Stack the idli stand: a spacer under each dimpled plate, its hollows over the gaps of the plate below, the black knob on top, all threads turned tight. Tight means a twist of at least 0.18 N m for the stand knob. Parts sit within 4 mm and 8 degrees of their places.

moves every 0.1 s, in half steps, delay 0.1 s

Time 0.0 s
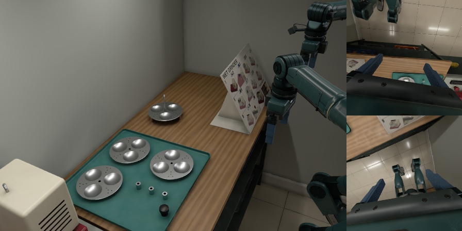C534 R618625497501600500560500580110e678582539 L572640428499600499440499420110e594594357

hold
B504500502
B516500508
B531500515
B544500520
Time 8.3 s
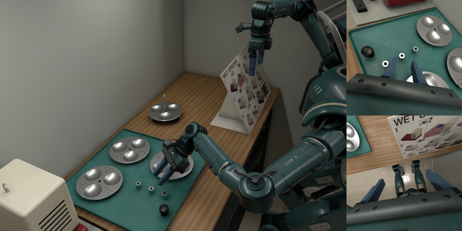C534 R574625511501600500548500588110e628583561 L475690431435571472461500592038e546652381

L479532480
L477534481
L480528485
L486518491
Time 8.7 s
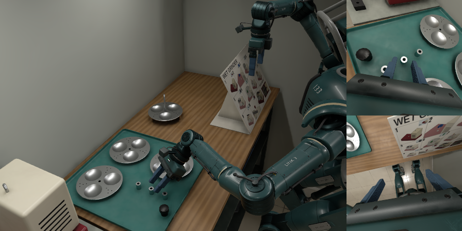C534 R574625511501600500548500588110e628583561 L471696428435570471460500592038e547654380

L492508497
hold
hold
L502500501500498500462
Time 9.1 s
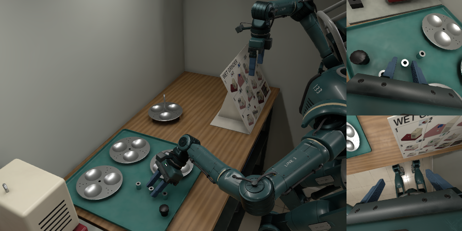C534 R574625511501600500548500588110e628583561 L469699426435570472460500592038e547655380

hold
hold
hold
hold
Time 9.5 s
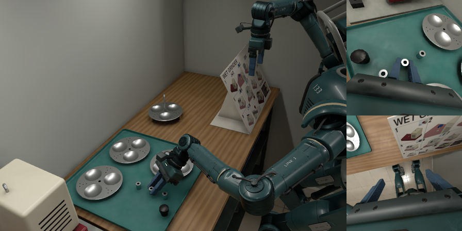C534 R574625511501600500548500588110e628583561 L469699427435570471459500591018e547655381

hold
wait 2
L499484502
L499462504500502500500
L499434515502504501500
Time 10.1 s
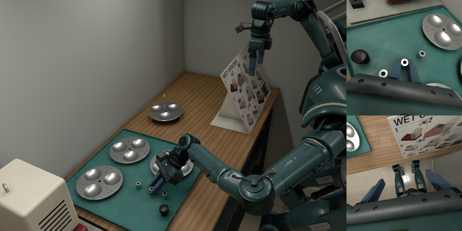C534 R574625511501600500548500588110e628583561 L469696427435570471459500591017e546654380

L501418534500508500500e488472511
L506422563500514500500
L508436587500520500500
L508452600500524500500
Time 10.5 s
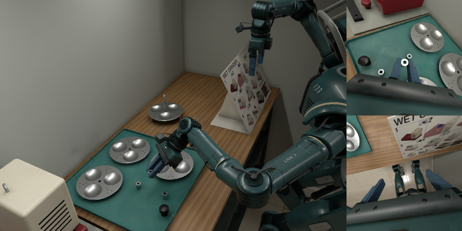C534 R574625511501600500548500588110e628582562 L469682435433570476465499594017e544650383

L508460606500526500500
L509466611500528500500
L509470611500528500500
L510472611502528501500
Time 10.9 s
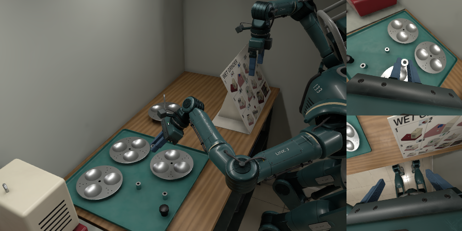C534 R574625511501600500548500588110e628582562 L471672458430570489484500599017e538649396

L510474611502528501500
L512476612500528500500
L512480614500528500500
L512482614502528501500
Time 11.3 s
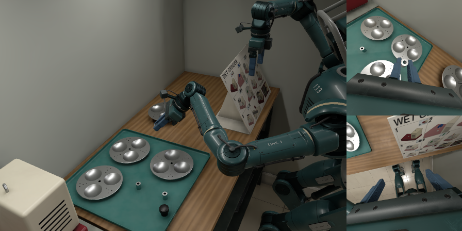C534 R574625511501600500548500588110e628582562 L474667482429571504506500600017e534647411

L510484611502528501500
L511486610502528501500
L512488612500528500500
L514490613500526500500
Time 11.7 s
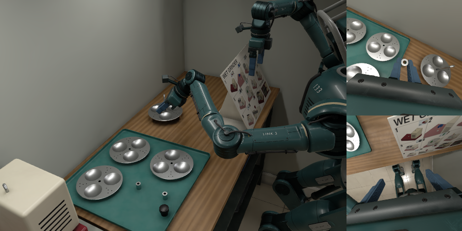C534 R574625511501600500548500588110e628582562 L476663507432571519527499596017e534645428

L514490613501526503500
L513494610502528501500
L513498610502528501500
L512504601502526501500
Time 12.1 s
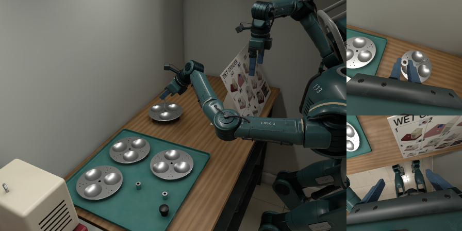C534 R574625511501600500548500588110e628582562 L479661535438571535548499588017e539641451

L511512584500520500500
L506516551500512500500
L502518520
L497514501502502501500
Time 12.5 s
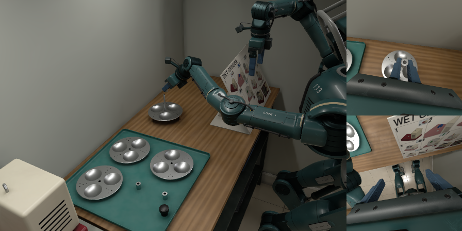C534 R574625511501600500548500588110e628582562 L481664551443571542559499581017e545640461

L498506499
hold
hold
hold
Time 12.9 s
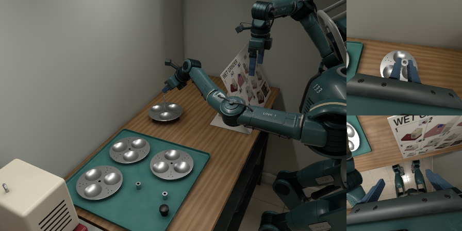C534 R574625511501600500548500588110e628582562 L481665551443570543560499580017e544640461

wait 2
L492504506
L484512509497498501500
L487518508
L492522504
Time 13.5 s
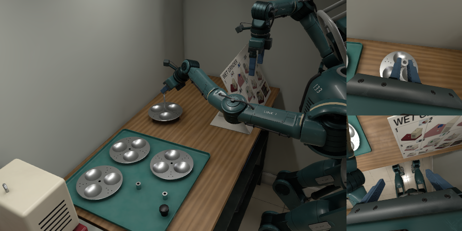C534 R574625511501600500548500588110e628582562 L479667552443571542559500581017e546640464

L497534501
L500544500
L500556500
L498564499
